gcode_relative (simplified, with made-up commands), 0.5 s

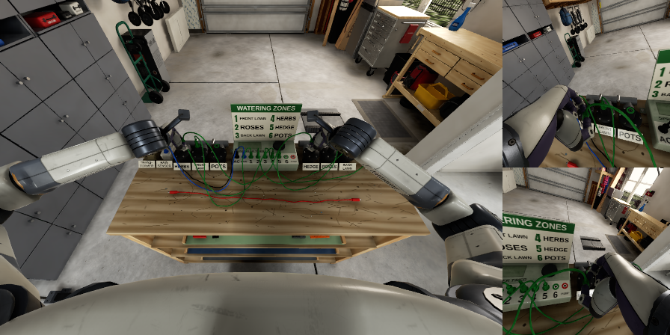R 556 -218 1083, 25 28 -93, 87 -48 9, 2, tips 18 35 107, 18 60 108, 6 45 63, -10 43 56, -22 42 51. L 555 242 1087, 29 -24 -93, -82 -56 -11, 2, tips 17 -35 106, 18 -59 108, 7 -45 62, -10 -44 55, -22 -42 50. Base. Head 0 53. Camera 124 0 1518, 60 0 -80, 0 -100 0

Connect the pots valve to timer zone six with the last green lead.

T1 G91 G1 X52.5 Y50.8 Z-50.5 A15.1 B-4.7 C-4.7 S0.0
T1 M100 (thumb) 2.7 13.1 -12.1
T1 M100 (index) 3.0 -11.0 -12.0
T2 G91 G1 X59.0 Y-69.7 Z-18.6 A-15.2 B-5.3 C6.4 S0.0
